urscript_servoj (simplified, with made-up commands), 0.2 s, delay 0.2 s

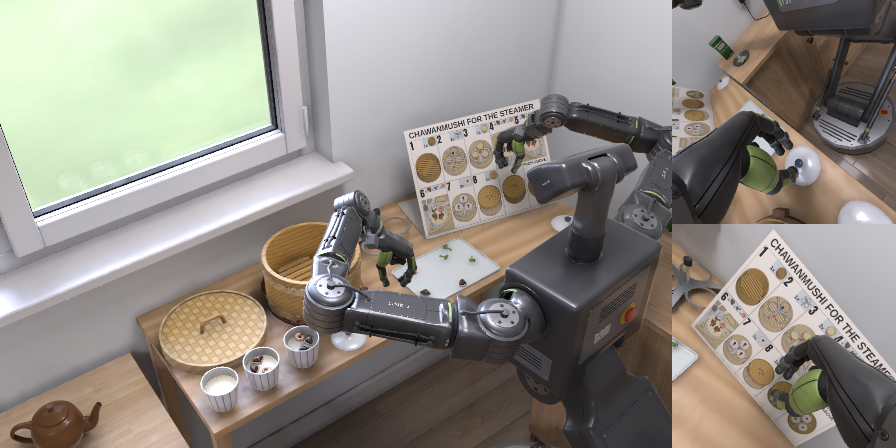R joints 112 74 -91 115 80 -78 43, 462 -328 192, -1 1 -100, 100 -1 -1, 21, tips 16 29 125, 23 65 125, 6 65 125, -10 40 66, -22 39 59. L joints 104 47 -97 101 130 -82 -64, 390 152 123, -3 12 -99, 46 88 10, 23, tips 15 -28 124, 24 -66 125, 6 -65 126, -10 -40 66, -21 -39 59. Torso joints 310. Base. Camera -560 1037 1263, 64 -49 -60, -64 -77 -5
right: servoj([1.9602, 1.2915, -1.5854, 2.0032, 1.3964, -1.3688, 0.7437])
right: rq_move(198)
right: set_thumb([0.016, 0.029, 0.125])
right: set_index([0.023, 0.065, 0.125])
right: set_middle([0.006, 0.065, 0.125])
right: set_ring([-0.010, 0.040, 0.066])
right: set_little([-0.022, 0.039, 0.059])
left: servoj([1.8088, 0.8180, -1.6883, 1.7552, 2.2701, -1.4256, -1.1175])
left: rq_move(194)
left: set_thumb([0.015, -0.028, 0.124])
left: set_index([0.024, -0.066, 0.125])
left: set_middle([0.006, -0.065, 0.126])
left: set_ring([-0.010, -0.040, 0.066])
left: set_little([-0.021, -0.039, 0.059])
set_torso([0.310])
set_base([0.000, 0.000, 0.0000])

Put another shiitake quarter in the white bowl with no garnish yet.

right: servoj([1.9606, 1.2931, -1.5849, 2.0046, 1.3974, -1.3692, 0.7437])
right: rq_move(197)
right: set_thumb([0.015, 0.029, 0.125])
right: set_index([0.023, 0.066, 0.126])
right: set_little([-0.021, 0.039, 0.059])
left: servoj([1.7588, 0.5141, -1.6406, 1.6696, 2.3043, -1.3855, -1.2124])
left: set_middle([0.007, -0.065, 0.126])
set_base([0.000, 0.000, -0.0001])
